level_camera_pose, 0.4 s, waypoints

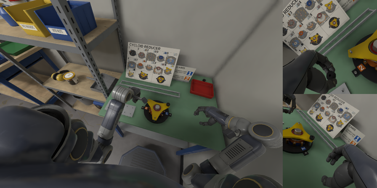R 329 516 204, -24 97 11, -22 -16 96, 36, tips 15 21 124, 23 73 125, 6 72 125, -10 40 66, -22 39 59. L -36 550 352, 0 100 1, -35 1 -94, 16, tips 15 -30 124, 23 -59 125, 6 -62 125, -10 -43 56, -22 -42 51. Base. Head 16 54. Camera 643, 0 81 59, 100 0 0
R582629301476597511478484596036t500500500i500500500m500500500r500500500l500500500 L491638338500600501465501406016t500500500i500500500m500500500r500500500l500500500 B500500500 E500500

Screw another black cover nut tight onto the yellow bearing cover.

R582629301476597511478484596037t499500500r500500499 L512635318499600500466500406001t502474490i498513495m500514493
